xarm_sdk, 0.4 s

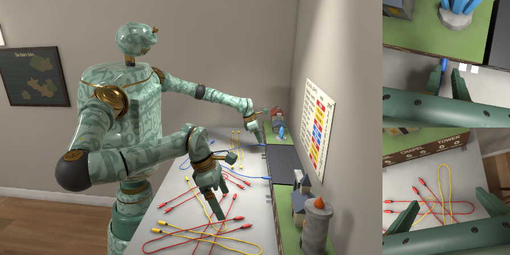R 463 -361 173, 38 -1 -93, -2 -100 0, 110. L 605 327 70, 42 -1 -91, -2 -100 0, 21. Base. Camera 516 -972 641, -20 91 -36, 98 20 -5
right.set_servo_cartesian([463.0, -361.2, 172.5, -180.0, -22.3, -1.0])
right.set_gripper_position(850)
left.set_servo_cartesian([604.8, 326.5, 69.8, -179.7, -24.9, -1.5])
left.set_gripper_position(163)
base.move(0.0, 0.0, 0.0)

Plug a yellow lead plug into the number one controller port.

right.set_servo_cartesian([462.7, -361.2, 172.7, -180.0, -22.3, -1.0])
left.set_servo_cartesian([565.8, 261.1, 76.0, -180.0, -24.7, -31.7])
